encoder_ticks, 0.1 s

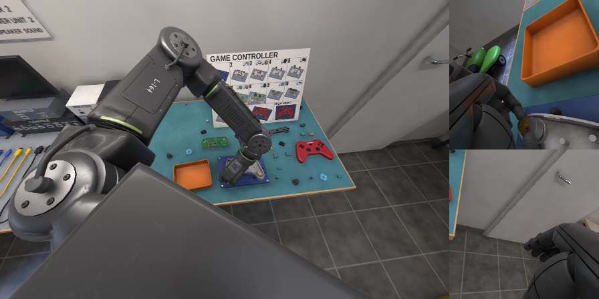R joints -62 68 90 125 88 -81 13, 350 -456 290, 0 0 -100, 100 0 0, 81, tips 13 -10 103, 18 89 104, 3 89 105, -11 90 102, -24 88 86. L joints 95 21 -129 112 116 -72 -126, 300 115 29, 1 1 -100, 93 -38 0, 9, tips 15 -24 91, 15 -53 92, 5 -37 56, -8 -35 50, -18 -34 45. Torso joints 764. Base. Head 29 59. Camera 112 31 569, 45 25 -85, 48 -88 0
1342,2825,3067,3469,3046,1129,2200,81,13,-10,103,18,89,104,3,89,105,-11,90,102,-24,88,86,3134,2286,575,3323,3366,1231,609,9,15,-24,91,15,-53,92,5,-37,56,-8,-35,50,-18,-34,45,764,0,0,2048,2375,2715

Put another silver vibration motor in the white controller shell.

1342,2825,3067,3469,3046,1129,2200,81,13,-10,103,18,89,104,3,89,105,-11,90,102,-24,88,86,3129,2284,573,3323,3361,1235,612,0,14,-25,89,15,-49,90,5,-37,57,-8,-35,50,-17,-34,45,764,0,0,2048,2375,2715
